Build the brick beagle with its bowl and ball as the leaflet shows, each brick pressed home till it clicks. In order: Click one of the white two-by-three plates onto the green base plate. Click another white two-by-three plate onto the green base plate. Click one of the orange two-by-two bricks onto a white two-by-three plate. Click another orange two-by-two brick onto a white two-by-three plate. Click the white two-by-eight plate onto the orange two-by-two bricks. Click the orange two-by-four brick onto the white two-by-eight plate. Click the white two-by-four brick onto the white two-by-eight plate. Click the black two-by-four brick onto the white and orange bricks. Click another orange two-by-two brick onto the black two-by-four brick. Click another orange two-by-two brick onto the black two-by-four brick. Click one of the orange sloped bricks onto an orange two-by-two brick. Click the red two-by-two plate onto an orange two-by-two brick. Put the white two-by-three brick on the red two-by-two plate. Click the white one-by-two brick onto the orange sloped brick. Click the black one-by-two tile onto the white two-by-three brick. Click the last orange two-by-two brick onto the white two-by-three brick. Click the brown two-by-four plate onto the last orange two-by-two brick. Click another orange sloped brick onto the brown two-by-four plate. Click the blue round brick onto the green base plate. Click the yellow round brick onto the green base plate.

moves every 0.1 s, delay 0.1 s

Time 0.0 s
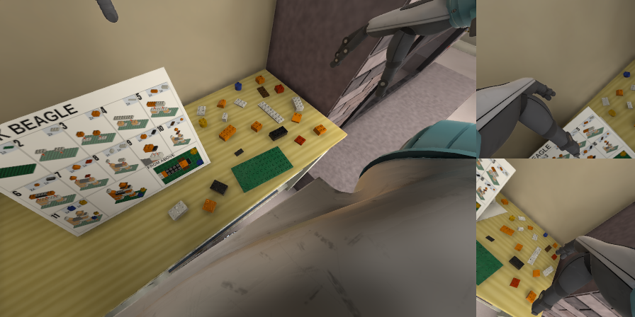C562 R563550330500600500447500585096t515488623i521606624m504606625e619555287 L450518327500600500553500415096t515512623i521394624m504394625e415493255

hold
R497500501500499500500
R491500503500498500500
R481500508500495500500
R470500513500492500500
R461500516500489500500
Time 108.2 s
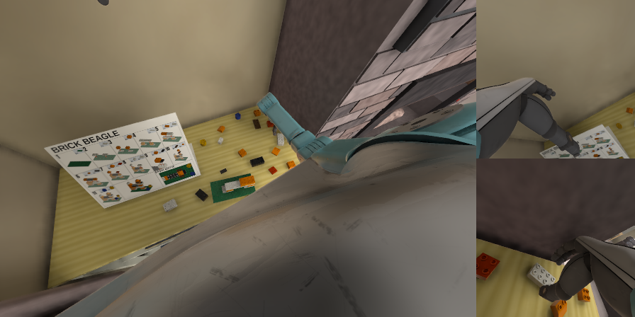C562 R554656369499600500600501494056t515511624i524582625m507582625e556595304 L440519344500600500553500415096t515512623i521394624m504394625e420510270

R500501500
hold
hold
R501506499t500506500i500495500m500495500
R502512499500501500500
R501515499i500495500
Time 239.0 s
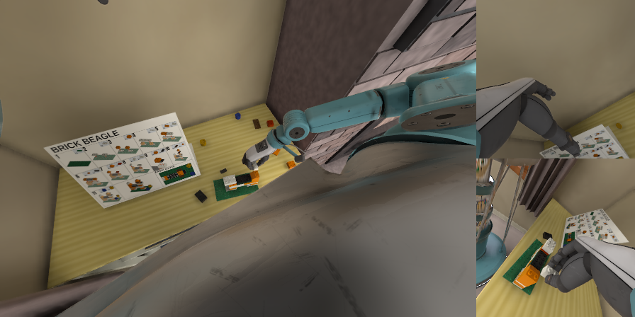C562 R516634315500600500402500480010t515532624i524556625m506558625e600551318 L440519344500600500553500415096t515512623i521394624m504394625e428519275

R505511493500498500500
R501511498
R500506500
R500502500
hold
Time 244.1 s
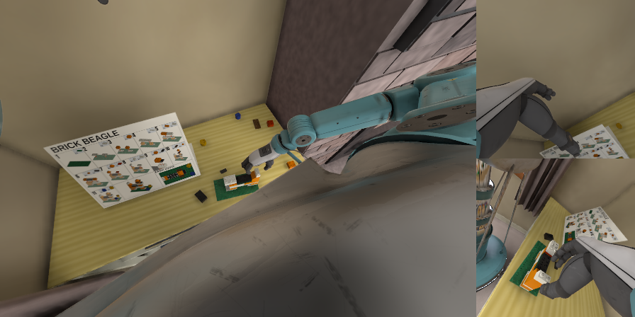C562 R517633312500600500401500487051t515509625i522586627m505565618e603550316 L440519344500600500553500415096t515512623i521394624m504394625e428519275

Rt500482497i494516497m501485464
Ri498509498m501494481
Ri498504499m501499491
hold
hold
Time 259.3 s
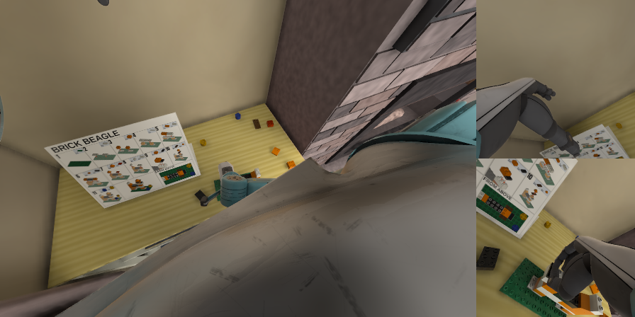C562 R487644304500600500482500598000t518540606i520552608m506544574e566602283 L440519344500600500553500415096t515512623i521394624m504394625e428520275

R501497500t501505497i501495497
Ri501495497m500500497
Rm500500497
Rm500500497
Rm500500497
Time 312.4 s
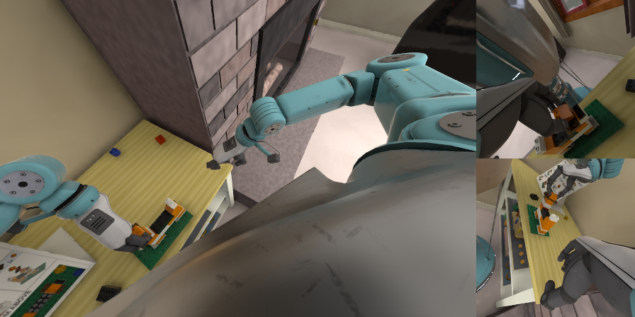C562 R490614305500600500402500479030t516516607i516578608m506543574e582553329 L435605255500600500419500558026t516474624i523434625m506434625e381561213

hold
hold
L500505500
L500502500
L500501500
hold
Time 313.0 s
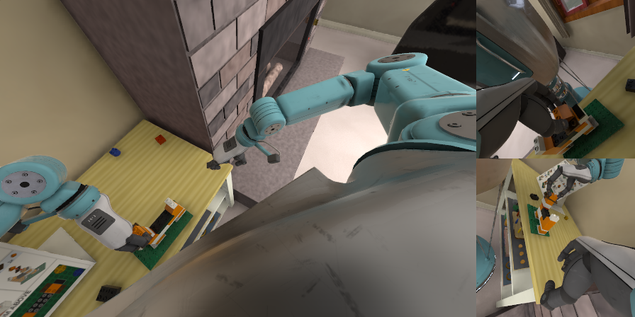C562 R491614305500600500402500479030t516516607i516578608m506543574e582553329 L435605255500600500419500558026t516475624i523434625m506434625e381562213

hold
L500501500t501486496i500507498m500507497
L500500500t500499500i500501500m500501500
Lt500501500i500499500m500499500
L500498500t500501500i500498500m500498500
L500493500t500501500i500498500m500498500
L499487501500499500500t500502500i500497500m500497500
L497481503500497500500t500508500i500492500m500492500
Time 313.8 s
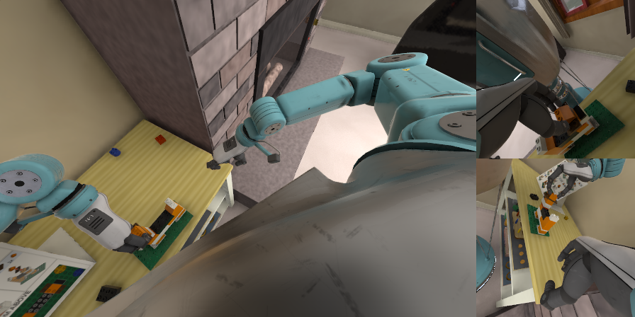C562 R491614305500600500402500479030t516516607i516578608m506543574e583553329 L435603255500600500419500558031t516477624i523431626m506432625e381561213

L494479507500493500500t500512500i500487500m500487500
L487486516500485500500t500510500
L480494524500479500500t500505500m501493500
L477501528500475500500
L476505530500472500500
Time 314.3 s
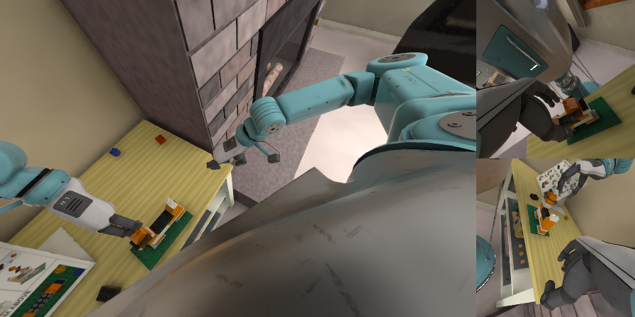C562 R491614305500600500402500479030t516516607i516578608m506543574e582553329 L428596263500600500407500536055t515489624i523418626m506418625e379557212

L475509531500471500500e498497494
L474512531500472500500
L474513531501472500500
L475513530501472501500
L475513530501472501500
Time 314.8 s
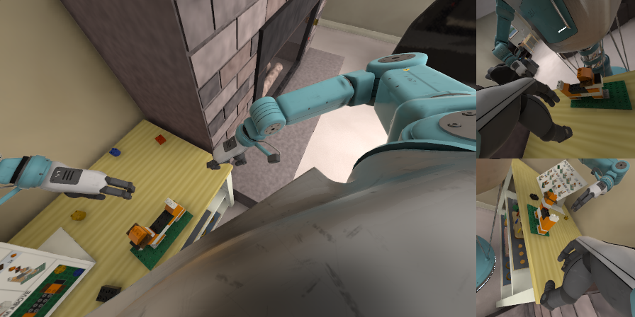C562 R491614305500600500402500479030t516516607i516578608m506543574e583553329 L413602281500600500402500478056t515489624i523418626m507418625e379557210

L476514531500472500500
L475514531500472500500
L475513531501472501500
L476513531501472501500
L476514531500472501500e502502509
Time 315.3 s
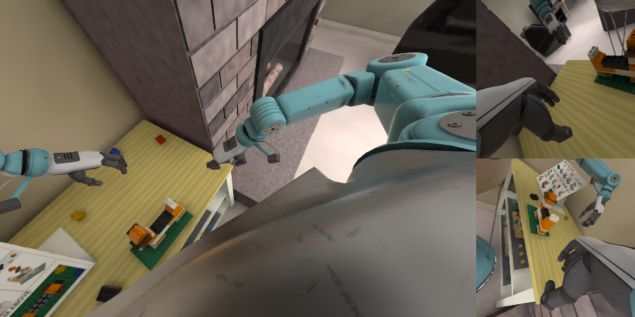C562 R491614305500600500402500479030t516516607i516578608m506543574e582553329 L401608296500600500423500436056t515489624i523418626m507418625e380559212

L476514531500471500500
L475513531501471500500
L476513531501472501500
L476513532500472501500
L476513532500472501500
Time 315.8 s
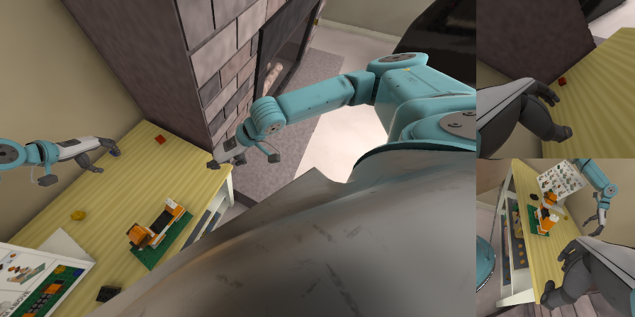C562 R491614305500600500402500479030t516516607i516578608m506543574e583553329 L388615312501600499466500406056t515489624i523418626m507418625e382561219

L476513531501472501500
L476513531501472501500
L478513530501473501500
L481512527500477501500
L484510522500481501500
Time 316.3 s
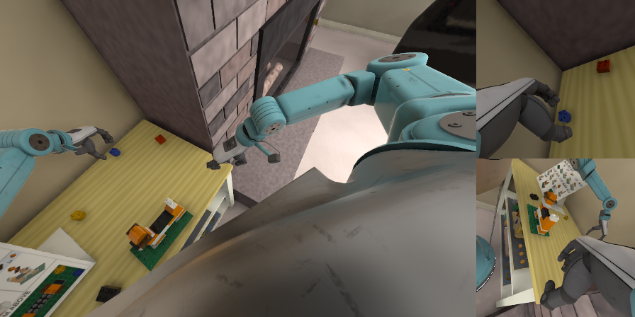C562 R491614305500600500402500479030t516516607i516578608m506543574e583553329 L375622328501600500517500401056t515489624i523418626m507418625e389564233

L490510514500487501500
L495510508501493501500
L498508504
hold
L501502500
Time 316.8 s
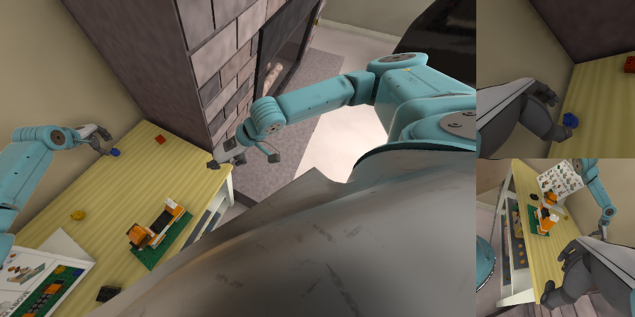C562 R491614305500600500402500479030t516516607i516578608m506543574e583553329 L370627334500600500533500406056t515489624i523418626m507418625e395564242

hold
hold
hold
L499506500500504500500t500494500i501504500m500505500
L499512499500508500500
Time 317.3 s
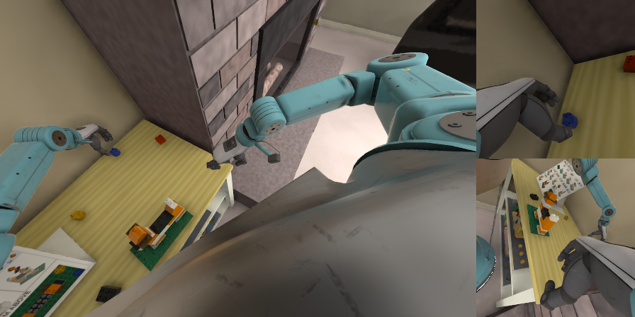C562 R491614305500600500402500479030t516516607i516578608m506543574e583553329 L370628334500600500532500405056t515489624i523418626m507418625e395564242

L500514499500507500500i500505500m500505500
L500514499500505500500t500496500i500505500m500505500
L500512500t500496500i500506500m500505500
L500510500i500506500m500505500
L500507500t500496500i500506500m500505500
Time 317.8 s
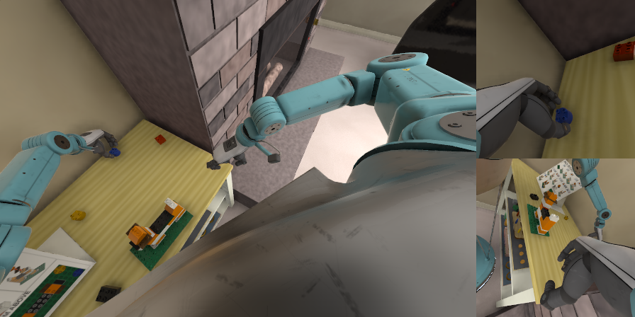C562 R491614305500600500402500479030t516516607i516578608m506543574e583553329 L370635333500600500523500403038t516481624i524427626m507427625e399566246

L500504499t499496500i500506500m500505500
Lt499496500i500506500m500505500
Lt500496500i500506500m500505500
Lt500496500i500506500m500506500
Lt500501500i500501500m500506500
